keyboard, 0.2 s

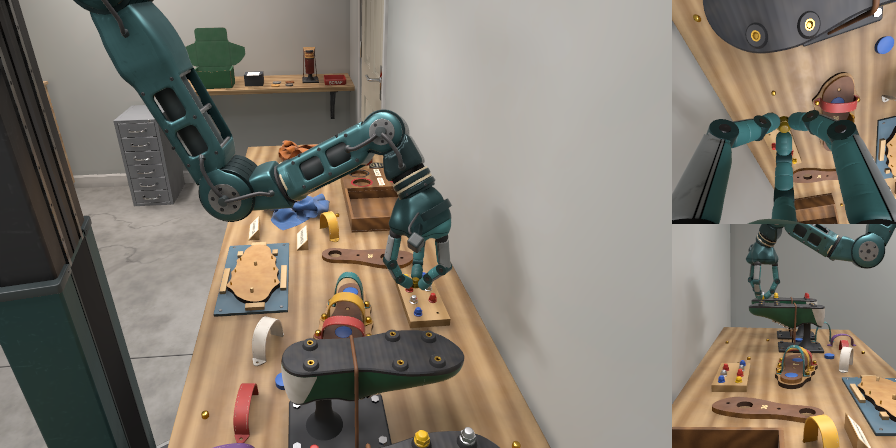R 124 448 647, 1 100 1, -73 0 68, 12, tips 0 -14 152, 13 7 152, -13 7 152. Camera 654, -1 47 88, 100 2 0

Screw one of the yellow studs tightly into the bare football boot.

> a21 r7 s38 e8 x12
